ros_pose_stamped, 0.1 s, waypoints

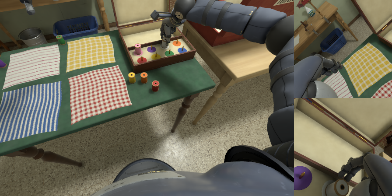R 701 -235 878, 0 0 -100, 100 0 0, 43, tips 14 18 124, 24 76 125, 6 76 125, -10 40 62, -22 40 58. L 558 177 1152, 0 0 -100, -100 0 0, 96, tips 15 12 123, 21 -106 124, 4 -106 125, -13 -107 122, -28 -104 102. Base. Head -12 58. Camera 118 -14 1303, 52 -11 -85, -21 -98 0
right_pose: {position: {x: 0.7006, y: -0.2346, z: 0.8778}, orientation: {x: -0.707, y: -0.707, z: 0.001, w: 0.000}}
right_gripper: {position: 0.0430}
right_thumb: {thumb_x: 0.0145, thumb_y: 0.0180, thumb_z: 0.1241}
right_index: {index_x: 0.0235, index_y: 0.0761, index_z: 0.1255}
right_middle: {middle_x: 0.0059, middle_y: 0.0759, middle_z: 0.1253}
right_ring: {ring_x: -0.0099, ring_y: 0.0401, ring_z: 0.0622}
right_little: {little_x: -0.0217, little_y: 0.0395, little_z: 0.0579}
left_pose: {position: {x: 0.5577, y: 0.1772, z: 1.1516}, orientation: {x: 0.707, y: -0.707, z: 0.000, w: 0.000}}
left_gripper: {position: 0.0960}
left_thumb: {thumb_x: 0.0151, thumb_y: 0.0120, thumb_z: 0.1231}
left_index: {index_x: 0.0211, index_y: -0.1056, index_z: 0.1242}
left_middle: {middle_x: 0.0040, middle_y: -0.1062, middle_z: 0.1253}
left_ring: {ring_x: -0.0125, ring_y: -0.1069, ring_z: 0.1215}
left_little: {little_x: -0.0281, little_y: -0.1044, little_z: 0.1022}
base: {forward: 0.0000, left: 0.0000, turn_left: 0.000}
head: {pan: -0.209, tilt: 1.012}

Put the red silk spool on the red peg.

right_pose: {position: {x: 0.7011, y: -0.2346, z: 0.8786}, orientation: {x: -0.707, y: -0.707, z: 0.001, w: 0.000}}
right_gripper: {position: 0.0426}
right_thumb: {thumb_x: 0.0146, thumb_y: 0.0180, thumb_z: 0.1241}
right_index: {index_x: 0.0235, index_y: 0.0762, index_z: 0.1255}
right_middle: {middle_x: 0.0058, middle_y: 0.0763, middle_z: 0.1252}
right_ring: {ring_x: -0.0099, ring_y: 0.0401, ring_z: 0.0653}
right_little: {little_x: -0.0215, little_y: 0.0394, little_z: 0.0593}
left_pose: {position: {x: 0.5577, y: 0.1772, z: 1.1508}, orientation: {x: 0.707, y: -0.707, z: 0.000, w: 0.000}}
head: {pan: -0.207, tilt: 1.011}
